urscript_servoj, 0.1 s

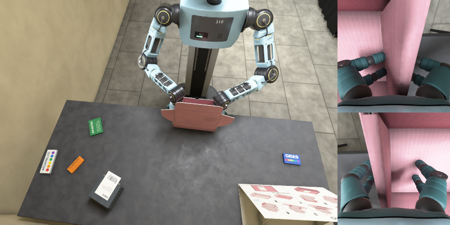R joints 22 25 -42 103 34 -101 -46, 413 -133 766, 0 1 -100, 1 100 1, 86, tips 18 -50 131, 19 52 131, -19 51 131, -19 -50 131. L joints 36 25 -60 96 43 -94 -36, 421 90 757, 0 0 -100, 2 100 0, 27, tips 19 22 109, 19 -21 109, -19 -21 109, -19 21 109. Torso joints 691. Base. Camera 961 -89 1807, -47 -8 -88, -12 99 -3
servoj([0.3779, 0.4364, -0.7275, 1.7932, 0.5872, -1.7651, -0.7963]) # right
rq_move(58) # right
set_thumb([0.018, -0.050, 0.131]) # right
set_index([0.019, 0.052, 0.131]) # right
set_middle([-0.019, 0.051, 0.131]) # right
set_ring([-0.019, -0.050, 0.131]) # right
servoj([0.6214, 0.4349, -1.0411, 1.6702, 0.7442, -1.6438, -0.6245]) # left
rq_move(192) # left
set_thumb([0.019, 0.022, 0.109]) # left
set_index([0.019, -0.021, 0.109]) # left
set_middle([-0.019, -0.021, 0.109]) # left
set_ring([-0.019, 0.021, 0.109]) # left
set_torso([0.691])
set_base([0.000, 0.000, 0.0000])

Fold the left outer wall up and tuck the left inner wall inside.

servoj([0.3850, 0.4284, -0.7527, 1.7680, 0.5578, -1.7725, -0.7889]) # right
rq_move(93) # right
set_index([0.019, 0.040, 0.133]) # right
set_middle([-0.019, 0.040, 0.133]) # right
servoj([0.6211, 0.4389, -1.0386, 1.6662, 0.7487, -1.6424, -0.6313]) # left
rq_move(237) # left
set_thumb([0.019, 0.016, 0.106]) # left
set_index([0.019, -0.013, 0.104]) # left
set_middle([-0.019, -0.014, 0.105]) # left
set_ring([-0.019, 0.014, 0.105]) # left
set_base([0.000, 0.000, 0.0003])
